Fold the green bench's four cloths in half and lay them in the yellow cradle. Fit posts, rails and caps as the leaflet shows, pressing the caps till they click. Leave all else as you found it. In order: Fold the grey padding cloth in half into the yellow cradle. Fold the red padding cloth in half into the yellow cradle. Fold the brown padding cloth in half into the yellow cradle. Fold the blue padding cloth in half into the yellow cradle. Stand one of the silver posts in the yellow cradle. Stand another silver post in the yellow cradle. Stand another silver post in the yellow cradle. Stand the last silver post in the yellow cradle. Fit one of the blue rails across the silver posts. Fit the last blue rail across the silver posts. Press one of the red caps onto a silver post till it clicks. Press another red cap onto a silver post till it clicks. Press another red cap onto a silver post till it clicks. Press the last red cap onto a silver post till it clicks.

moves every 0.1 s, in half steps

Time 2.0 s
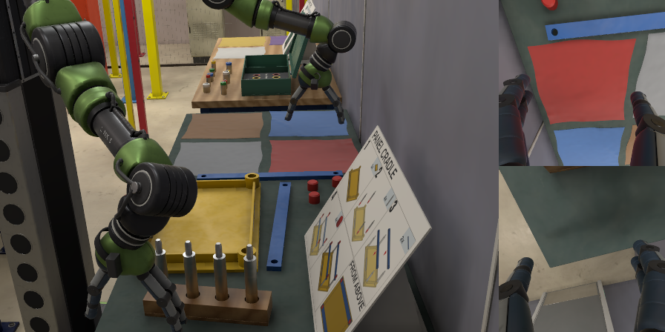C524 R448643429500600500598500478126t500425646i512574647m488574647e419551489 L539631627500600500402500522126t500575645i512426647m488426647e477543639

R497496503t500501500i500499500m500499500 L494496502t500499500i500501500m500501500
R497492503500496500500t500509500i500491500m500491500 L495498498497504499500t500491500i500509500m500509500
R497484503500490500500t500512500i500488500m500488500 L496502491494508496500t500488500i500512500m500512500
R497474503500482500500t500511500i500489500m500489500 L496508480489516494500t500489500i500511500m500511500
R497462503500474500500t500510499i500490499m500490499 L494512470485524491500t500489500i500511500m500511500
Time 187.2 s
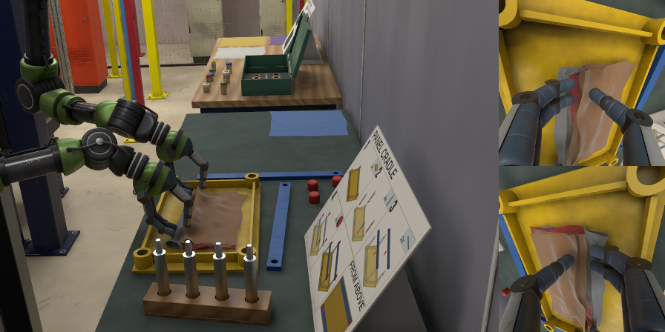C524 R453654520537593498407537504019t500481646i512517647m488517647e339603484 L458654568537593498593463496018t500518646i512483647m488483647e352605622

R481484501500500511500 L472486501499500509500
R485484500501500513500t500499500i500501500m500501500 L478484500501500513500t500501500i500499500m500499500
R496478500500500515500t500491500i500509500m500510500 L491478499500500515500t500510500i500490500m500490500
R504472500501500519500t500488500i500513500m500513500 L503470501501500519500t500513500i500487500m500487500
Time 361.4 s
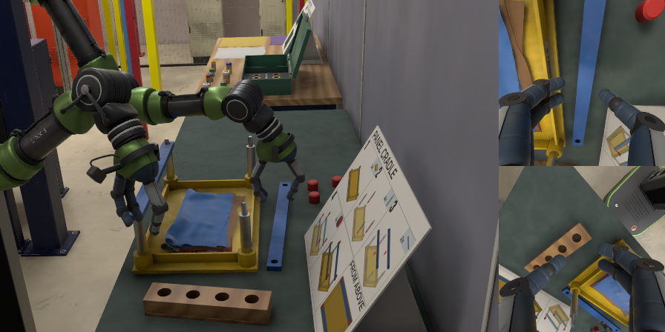C524 R448621466500600500427500568041t500470645i512529647m488529646e360608488 L509649543499600500599501489044t500531645i512470647m488469647e412597580

L510558502
L503548501
L498542501
L498536501
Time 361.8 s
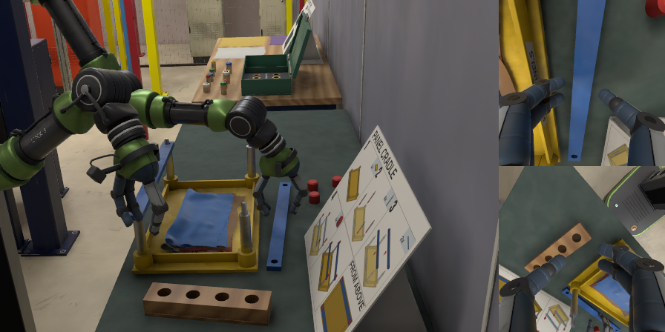C524 R448621466500600500427500568041t500470645i512529647m488529646e360608488 L510659543499600500599500489044t500531645i512470647m488469647e414596580

L498532501
L498524501
L498518501
L498512501
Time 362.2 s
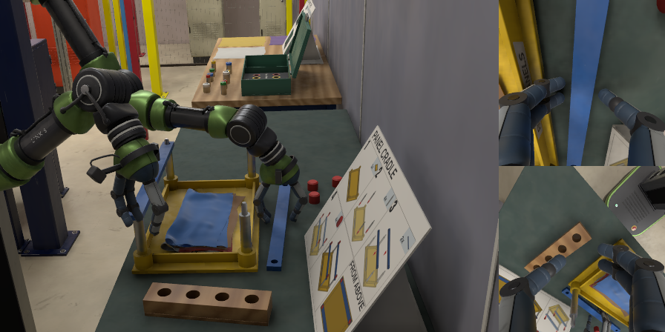C524 R448621466500600500427500568041t500470645i512529647m488529646e360608488 L510663543500600500599500489044t500531645i512470647m488469647e414596579

L498508501
hold
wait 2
Lt500498500i500502500m500502500
L499500503t500491498i500508498m500508498
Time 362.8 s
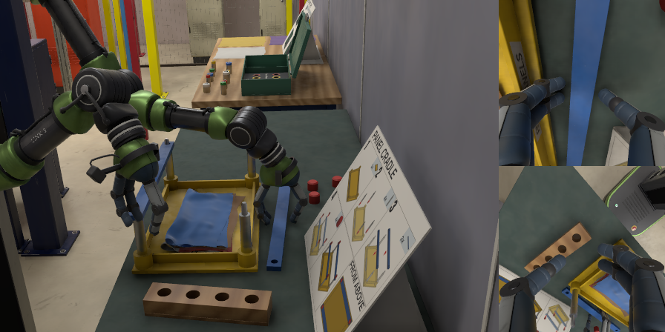C524 R448621466500600500427500568041t500470645i512529647m488529646e360608488 L510664543500600500599500489044t500531645i512470647m488469647e414595579

Lt500482495i500515496m500514496
Lt500477492i500519495m500519495
Lt500505502i500497501m500497501
L496496502t500502502i500499502m500498502
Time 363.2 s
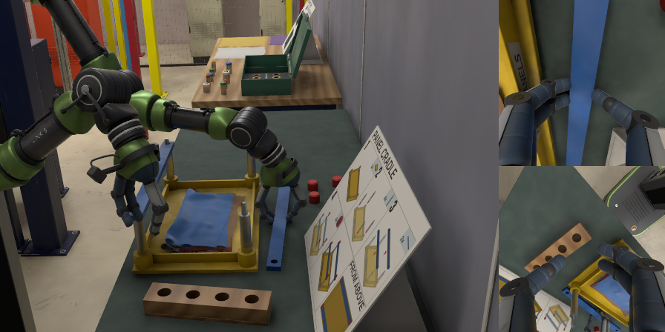C524 R448621466500600500427500568041t500470645i512529647m488529646e360608488 L511664543500600500599500489026t500521643i512478645m488478645e414595579

Lt500493499i500506499m500506499
Lt500481493i500515496m500514496
Lt500479491i500516494m500516495
Lt500479491i500517494m500516495
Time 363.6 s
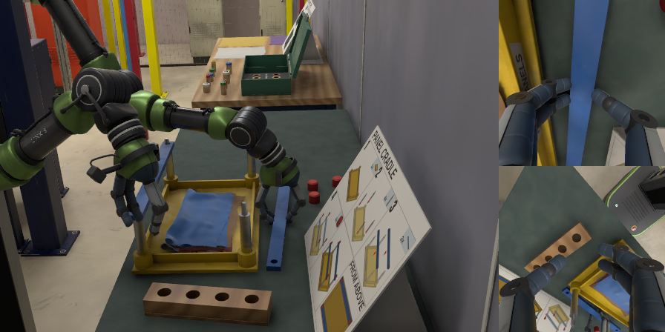C524 R448621466500600500427500568041t500470645i512529647m488529646e360608488 L511664544500600500599500489024t500521644i512479646m488479645e414596579

Lt500480492
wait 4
L496498502
hold
hold
L496496502
L496494502
L498488501
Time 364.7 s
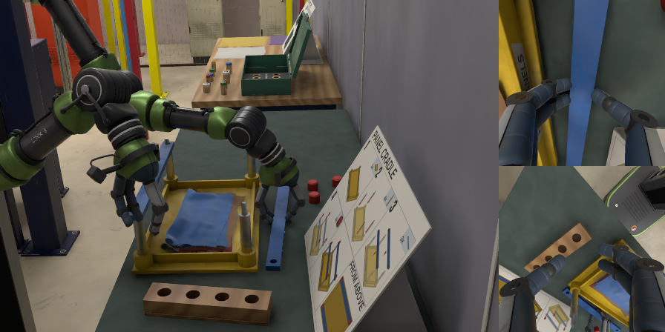C524 R448621466500600500427500568041t500470645i512529647m488529646e360608488 L510664544500600500599500489024t500520644i512479646m488479646e414596580

L498482501
L500470500502502499500
L498462501
L498450501
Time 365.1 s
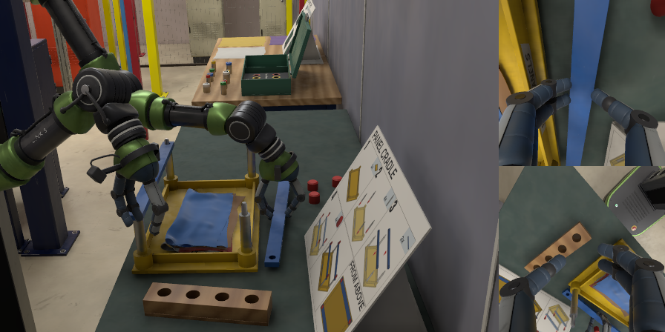C524 R448621466500600500427500568041t500470645i512529647m488529646e360608488 L510660544500600501599500488024t500520644i512479646m488479646e413596580

L498442501
L498428501500498500500
L498414501
L498402501500496500500
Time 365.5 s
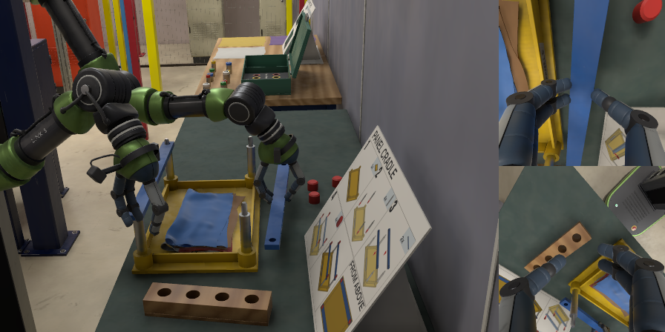C524 R448621466500600500427500568041t500470645i512529647m488529646e360608488 L510648544500600501599500489024t500520644i512479646m488479646e413596580

L496398500500496500500
L494404500500496500500
L493412499500496500500
L492422501
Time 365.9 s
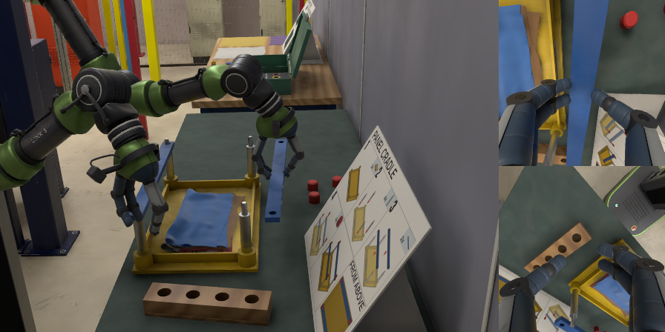C524 R448621466500600500427500568041t500470645i512529647m488529646e360608488 L509633543500600500600500491024t500520644i512479646m488479646e414596579

L491428499500496500500
L489438500
L485448500500496500500
L478464500
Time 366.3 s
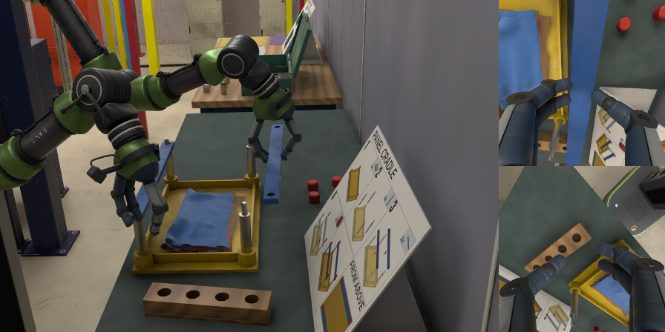C524 R448621466500600500427500568041t500470645i512529647m488529646e360608488 L508623543500600500600500493024t500520644i512479646m488479646e415595578

L470474500500496500500
L459484500500496500500
L452488501
L451492501500496500500
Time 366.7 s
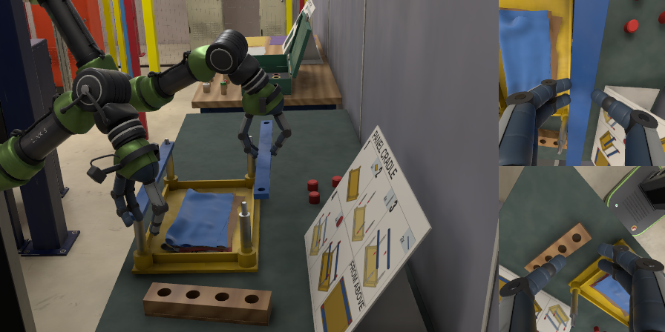C524 R448621466500600500427500568041t500470645i512529647m488529646e360608488 L502621543501600500600499495024t500520644i512479646m488479646e412597579

L455494502
L461498501
L468502501
L472504501
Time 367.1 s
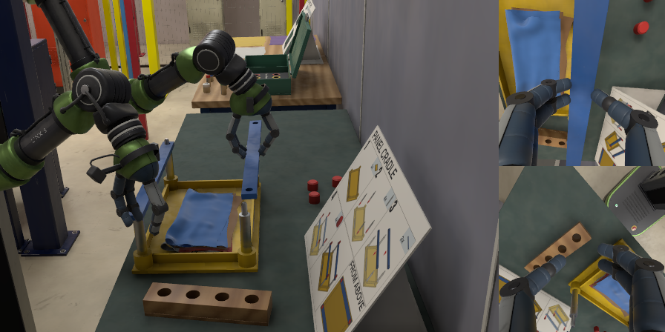C524 R448621466500600500427500568041t500470645i512529647m488529646e360608488 L495621543501600500600499496024t500520644i512479646m488479646e407599580

L477506501
L481504501t500481493m500517494
L486504502
hold
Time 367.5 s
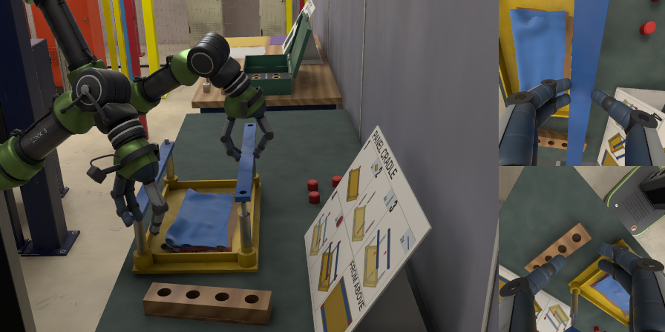C524 R448621466500600500427500568041t500470645i512529647m488529646e360608488 L493623543501600500600499497024t500520644i512479646m488479646e404600581

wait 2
L498498501
L498500501498498501500
L498504501
L498506501
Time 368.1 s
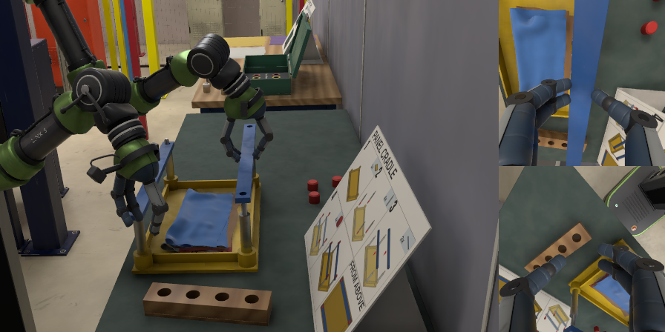C524 R448621466500600500427500568041t500470645i512529647m488529646e360608488 L493623543500600500600500497024t500520644i512479646m488479646e404600581

L498508501498498501500
L498506501
L499504503
L499502503497500499500
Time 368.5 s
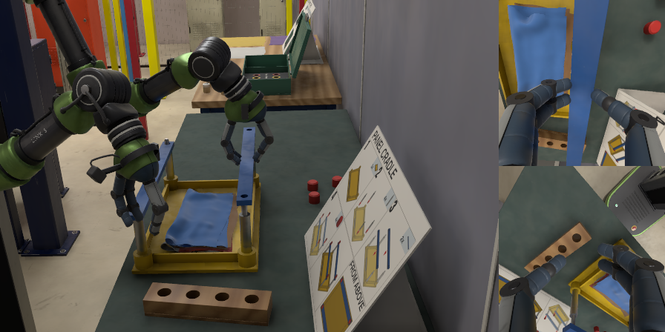C524 R448621466500600500427500568041t500470645i512529647m488529646e360608488 L493625543500600499600500498024t500520644i512479646m488479646e404601581

L498502501
L498502501
L498504501
L498504501
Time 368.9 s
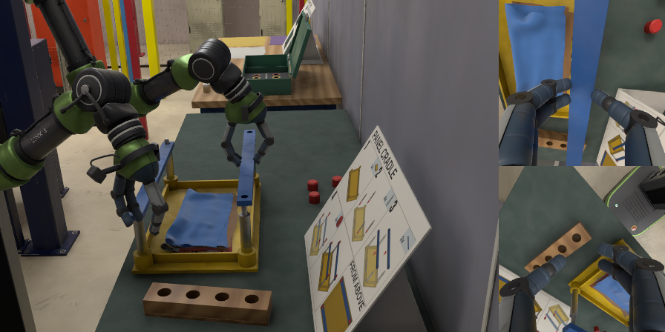C524 R448621466500600500427500568041t500470645i512529647m488529646e360608488 L493626543500600498600500498024t500520644i512479646m488479646e403601581

L498506501
L498506501
L496508502
L496508502
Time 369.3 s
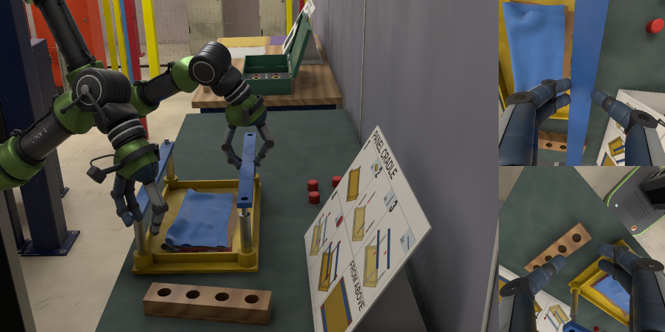C524 R448621466500600500427500568041t500470645i512529647m488529646e360608488 L493628543500600498600500498024t500520644i512479646m488479646e403601582

L496508502
L498508501
L498510501
L498510501
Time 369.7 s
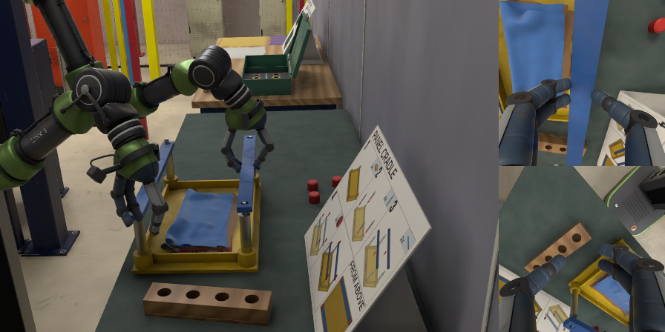C524 R448621466500600500427500568041t500470645i512529647m488529646e360608488 L493630543500600498600500498024t500520644i512479646m488479646e402601582

L498512501
L498510501
L498510501
L498508501
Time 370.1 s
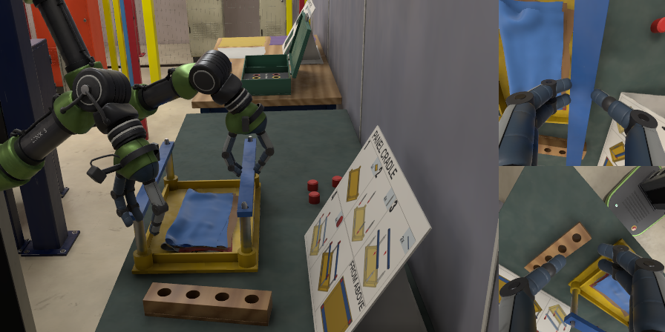C524 R448621466500600500427500568041t500470645i512529647m488529646e360608488 L493632543500600498600500498024t500520644i512479646m488479646e401602582

L498508501
hold
hold
L498496501
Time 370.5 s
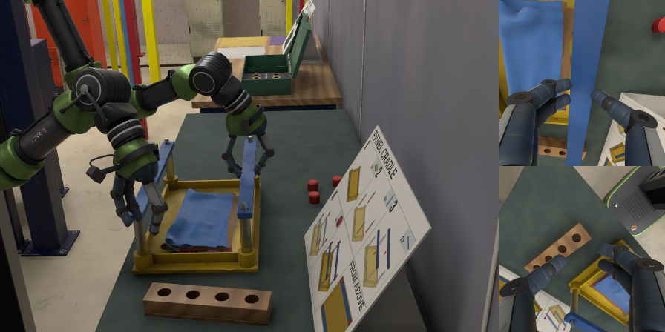C524 R447621466500600500427500568041t500470645i512529647m488529646e360608488 L493633543500600498600500498024t500520644i512479646m488479646e401602582

hold
hold
hold
hold
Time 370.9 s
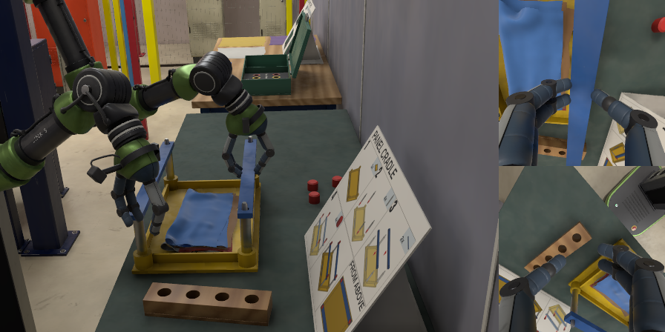C524 R448621466500600500427500568041t500470645i512529647m488529646e360608488 L493633543500600498600500498024t500520644i512479646m488479646e402602582

hold
L497500503t500487496i500512497m500512496
Lt500496499i500504499m500504499
Lt500501500i500499500m500499500
Lt500502500i500498500m500498500
Lt500503500i500497500m500497500
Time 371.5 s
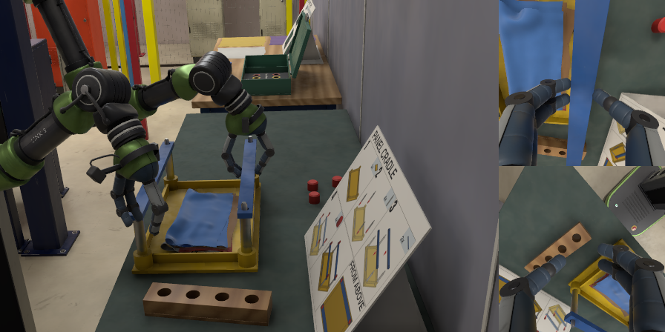C524 R448621466500600500427500568041t500470645i512529647m488529646e360608488 L493633543500600498600500498029t500523645i512477646m488477646e401602582

L498500501
Li500498500m500498500
Lt500502500i500498500m500498500
Lt500505500i500495500m500495500
Lt500505501m500495501
Lt500504501
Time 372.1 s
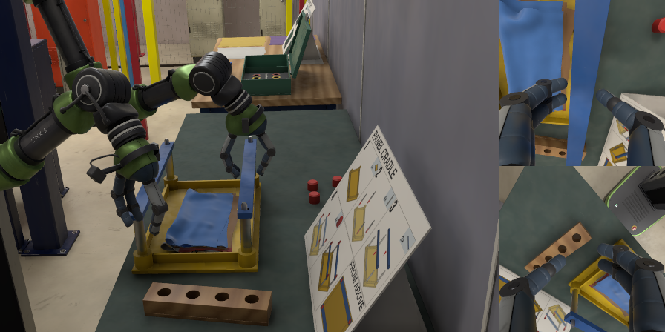C524 R448621466500600500427500568041t500470645i512529647m488529646e360608488 L493633543500600498600500498039t500529645i512472646m488472646e401602582

hold
L498496501
L498486501t500501500i500499501
L498474501
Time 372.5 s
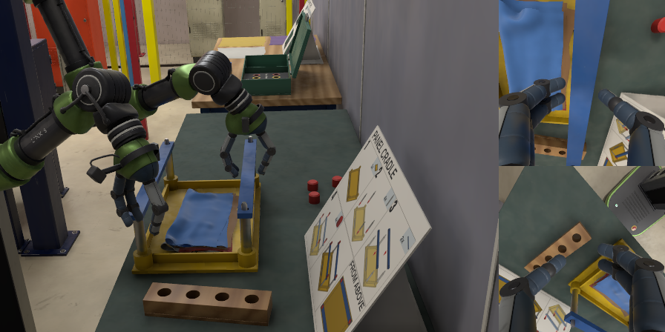C524 R448621466500600500427500568041t500470645i512529647m488529646e360608488 L493632543500600498600500498043t500531646i512470647m488470647e401602582

L498460501
L498456501
L498464501
hold
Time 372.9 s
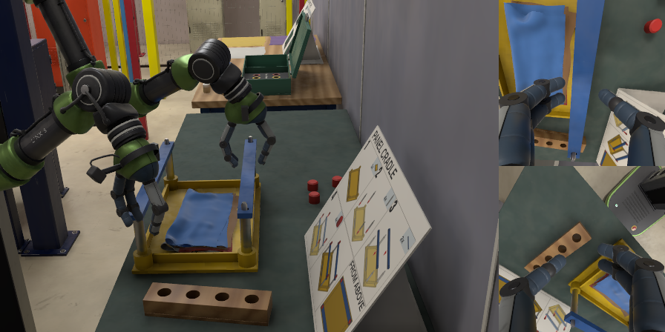C524 R448621466500600500427500568041t500470645i512529647m488529646e360608488 L493626543500600498600500498044t500531646i512470647m488470647e403601581

hold
hold
L499498503
R497498499 L508496508500498500500
R498496494500502500500 L516494513
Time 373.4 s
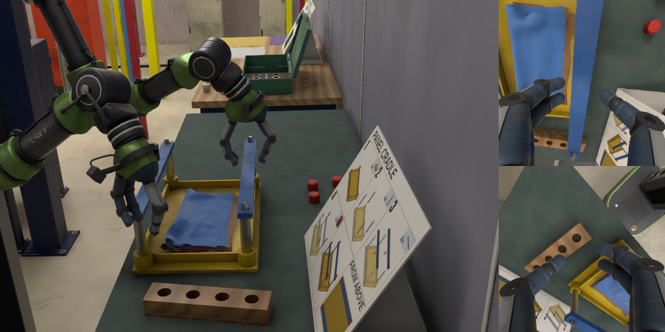C524 R448621466500600500427500568041t500470645i512529647m488529646e360608488 L493625544500600498600500498044t500531646i512470647m488470647e404601581

R499496487500504500500 L531492522502496499500
R499496481500506500500 L542490528502494499500
R499496477500506500500 L552492535503492501500
R499494472499508498500 L558492541503490501500
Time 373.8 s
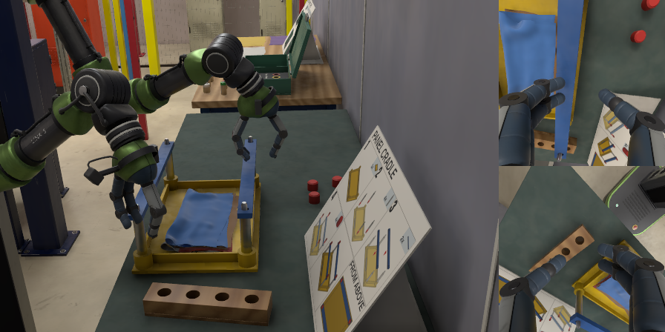C524 R448621463499600500429500570041t500470645i512529647m488529646e361608488 L501624548500600499600500502044t500531646i512470647m488470647e408599581

R499494468499508498500 L562494543502488499500
R499494466499510498500 L564498544502488499500
R499496461500512500500 L565506546502486499500
R499496457500514500500 L570514548500486500500
